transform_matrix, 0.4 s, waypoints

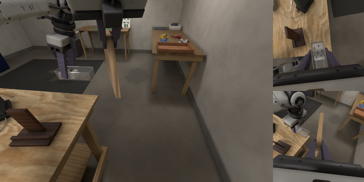R 502 81 375, 66 23 -71, 33 -94 0, 19. L 592 303 228, 2 30 -95, 100 -6 0, 53. Base. Head 0 39. Camera 157 0 470, 78 0 -63, 0 -100 0
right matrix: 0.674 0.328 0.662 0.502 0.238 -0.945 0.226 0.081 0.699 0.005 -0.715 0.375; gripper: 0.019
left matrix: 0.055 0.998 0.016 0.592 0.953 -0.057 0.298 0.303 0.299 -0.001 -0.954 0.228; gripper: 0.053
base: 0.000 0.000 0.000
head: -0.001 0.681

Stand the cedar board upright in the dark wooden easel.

right matrix: 0.668 0.328 0.668 0.500 0.236 -0.945 0.228 0.081 0.706 0.005 -0.708 0.377; gripper: 0.000
left matrix: 0.055 0.998 0.017 0.591 0.953 -0.057 0.299 0.302 0.299 0.000 -0.954 0.229; gripper: 0.049
base: 0.087 0.006 0.119
head: 0.000 0.679
